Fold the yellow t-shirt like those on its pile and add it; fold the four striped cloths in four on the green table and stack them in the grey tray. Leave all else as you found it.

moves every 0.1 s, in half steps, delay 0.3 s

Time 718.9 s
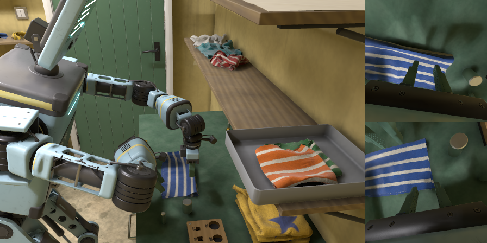C528 R483688471546588512509508401038e472620391 L510684486500600500504500400035e459621543

R504506498500502500500 L499512470
R502504500 L500508480
L499506490
R500502500
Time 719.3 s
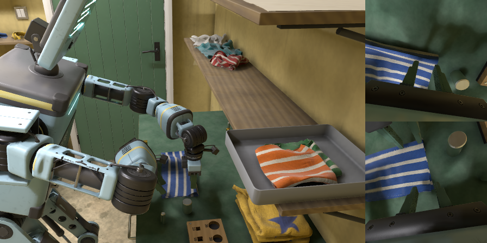C528 R484690470546588511506509401038e471621391 L511689475500600500506500400035e459623531

hold
hold
hold
hold
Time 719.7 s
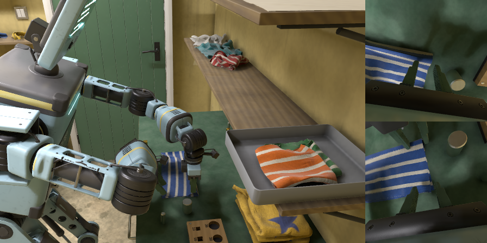C528 R484690470547588511505509401038e471622391 L511690472500600500505500400035e458624528

L502500502
hold
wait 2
R502504500 L500504500
R502508500 L502508500502500500503
